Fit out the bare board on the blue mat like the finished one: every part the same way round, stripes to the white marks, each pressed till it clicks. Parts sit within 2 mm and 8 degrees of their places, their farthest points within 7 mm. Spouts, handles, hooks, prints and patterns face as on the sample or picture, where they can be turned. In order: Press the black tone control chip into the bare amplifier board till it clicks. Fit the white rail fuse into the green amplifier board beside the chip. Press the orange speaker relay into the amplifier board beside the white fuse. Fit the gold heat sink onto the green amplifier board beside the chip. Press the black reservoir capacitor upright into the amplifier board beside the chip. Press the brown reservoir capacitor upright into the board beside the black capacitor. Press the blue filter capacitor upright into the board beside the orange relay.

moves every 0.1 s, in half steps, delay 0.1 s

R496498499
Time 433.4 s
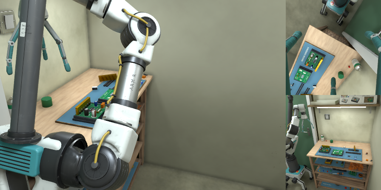C525 R417555432500600500404500527175t500404700i583548700m417548700e497525422

R497500500
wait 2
Re507498502
hold
Re508492500
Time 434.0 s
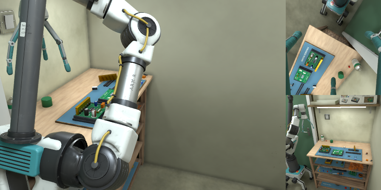C525 R418555432500600500404500527175t500404700i583548700m417548700e497525422

hold
Re510492499
Re511490497
Re513486496
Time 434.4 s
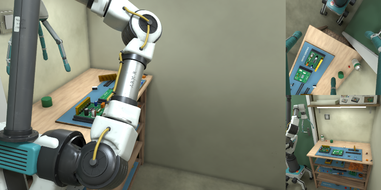C525 R418555432500600500404500527175t500404700i583548700m417548700e498523421

R497500497e513486499
Re514486497
Re513484496
Re513482496
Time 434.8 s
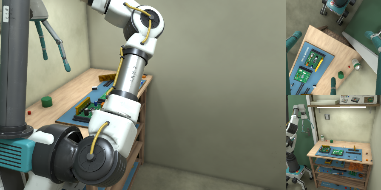C525 R418555432500600500404500527175t500404700i583548700m417548700e499520420

Re511480495
Re513478493
Re513478493
Re513476493
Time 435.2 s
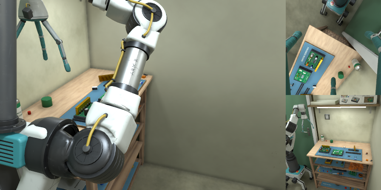C525 R417555432500600500404500527175t500404700i583548700m417548700e501516419

Re513474493
Re513474493
Re511474492
Re510476493
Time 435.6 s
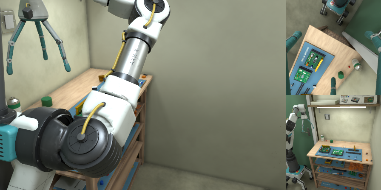C525 R418555432500600500404500527175t500404700i583548700m417548700e503511417

Re510476493
Re510476493
Re510476496
Re510474496
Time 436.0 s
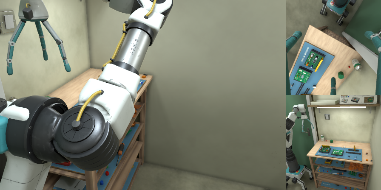C525 R418555432500600500404500527175t500404700i583548700m417548700e504506416

Re509472494
Re509472494
Re509474494
Re509476497
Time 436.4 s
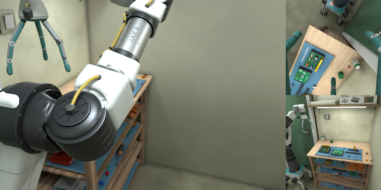C525 R418555432500600500404500527175t500404700i583548700m417548700e505500414

Re509474497
Re509472497
Re509470497
Re507470499
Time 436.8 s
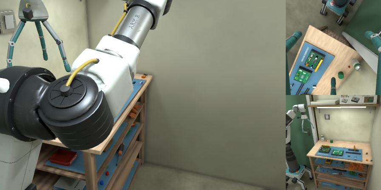C525 R418555432500600500404500527175t500404700i583548700m417548700e506496414

Re507470499
Re506472500
Re506474500
R497498497e506476500
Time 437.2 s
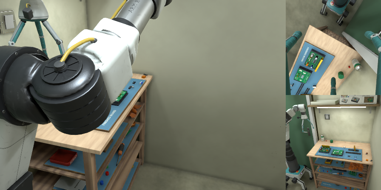C525 R418555432500600500404500527175t500404700i583548700m417548700e507489414

Re506478503
Re506476503
Re506474503
Re504474504
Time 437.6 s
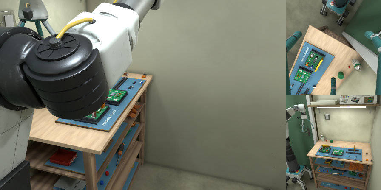C525 R418555432500600500404500527175t500404700i583548700m417548700e507486414

Re504472504
Re504472504
Re504474504
Re504476504
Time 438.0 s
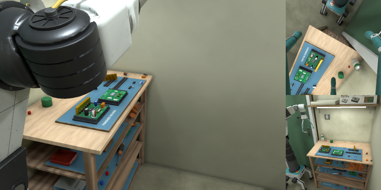C525 R418555432500600500404500527175t500404700i583548700m417548700e507481415

Re503480506
R496496499e504482504
Re504484504
Re503486503
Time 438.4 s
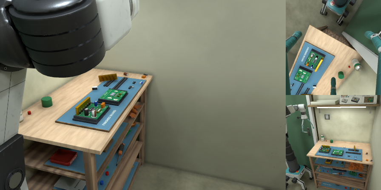C525 R418555432500600500404500527175t500404700i583548700m417548700e507477416

Re503486503
R499498499e503490503
Re503490503
hold
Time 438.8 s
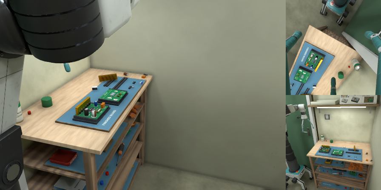C525 R417555432500600500404500527175t500404700i583548700m417548700e507474417

Re504492501
hold
hold
hold
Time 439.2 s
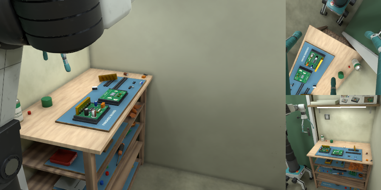C525 R418555432500600500404500527175t500404700i583548700m417548700e507473417

hold
hold
R538514496
R582534496
R616548493
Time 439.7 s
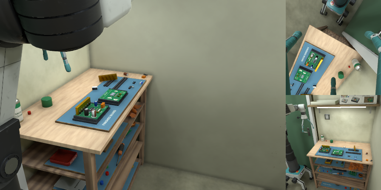C525 R419555432500600500404500527175t500404700i583548700m417548700e509473417

R627552494e611536440
R625552494
R622552493
R622554493
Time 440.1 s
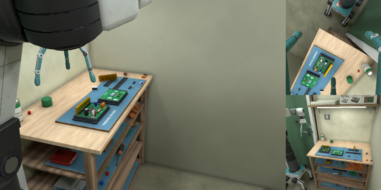C525 R440564431499600500404499527175t500404700i583548700m417548700e528479407

R623554495
R623552495e588538407
R622552493e578534405
R622552493e572532402
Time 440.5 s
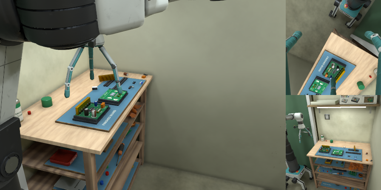C525 R464575431499600500404499527175t500404700i583548700m417548700e547488389

R623552495
R623552495
R623552495
R623552495
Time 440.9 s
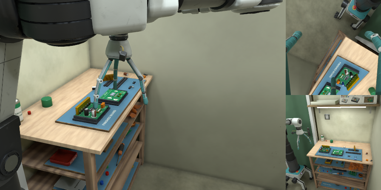C525 R483583431499600500404499527175t500404700i583548700m417548700e555493377

R617548495
R582534496
R541516496
hold
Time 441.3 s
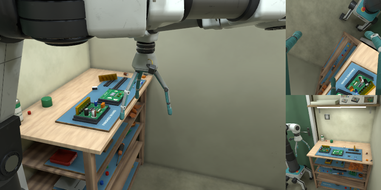C525 R503592430499600500404499527175t500404700i583548700m417548700e562497363

hold
hold
hold
hold
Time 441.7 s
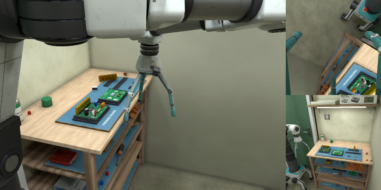C525 R505593430500600500404500527175t500404700i583548700m417548700e562498362

R496496499
R493494498
hold
hold
hold
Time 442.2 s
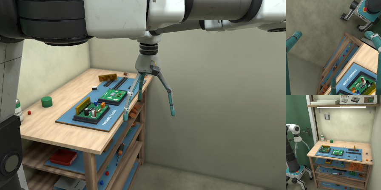C525 R505592430500600500404500527175t500404700i583548700m417548700e562498362

hold
B500495500
B499486500
B498475500
B498464500
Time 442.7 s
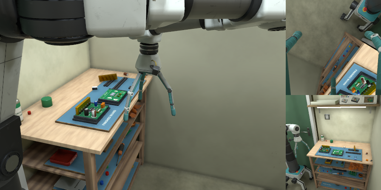C525 R506592430500600500404500527175t500404700i583548700m417548700e564498361

B498455500
B497448500
B496443500
B496440500
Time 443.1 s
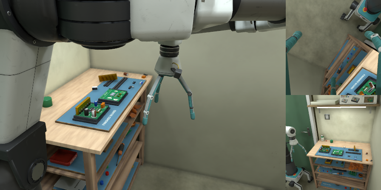C525 R524592424500600500404500527175t500404700i583548700m417548700e582498354

B497439500
B497441500
B497443500
B497447500
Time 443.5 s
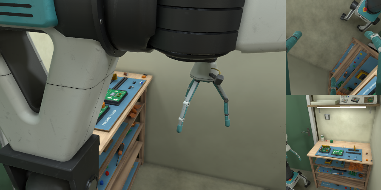C525 R550592414499600500404499527175t500404700i583548700m417548700e607498346

B497454500
B497462500
B498471500
B499481500
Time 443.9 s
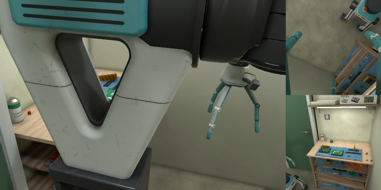C525 R570592408499600500404499527175t500404700i583548700m417548700e626498341

B500492500
B501497503
B503495508
B506490515
